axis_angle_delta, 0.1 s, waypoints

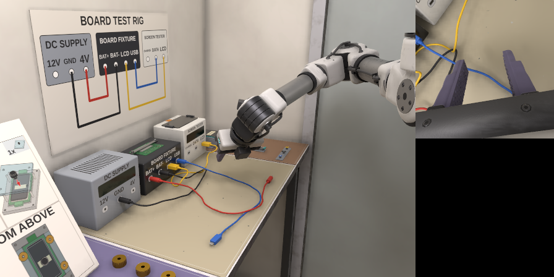R 696 -21 74, 59 -40 -70, -56 -83 0, 46. Base. Camera 174 731 430, 59 -74 -32, -78 -62 0

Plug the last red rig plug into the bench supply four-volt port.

position: -3.8 -1.7 0.0; rotation: -0.01 0.00 -1.00 18.6
base: 0.0 -0.1 0.0
